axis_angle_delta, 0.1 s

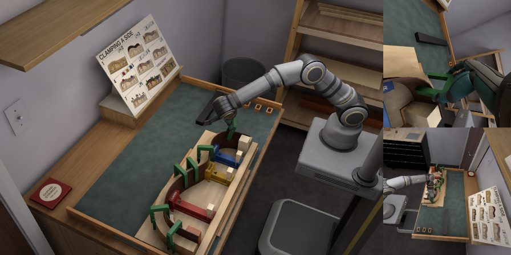R 459 159 149, -29 -15 -94, 41 -91 2, 39, tips 15 5 104, 13 76 105, 5 38 53. Base. Camera 158 1141 1105, 32 -65 -69, -90 -44 1

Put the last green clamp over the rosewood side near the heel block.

position: 1.2 0.4 -0.3; rotation: -0.40 0.92 0.00 9.5; gripper: 2.4; thumb: 0.0 3.0 -0.5; index: 0.2 -2.9 -0.4; middle: 0.0 -0.1 0.1
base: 0.0 0.0 0.0
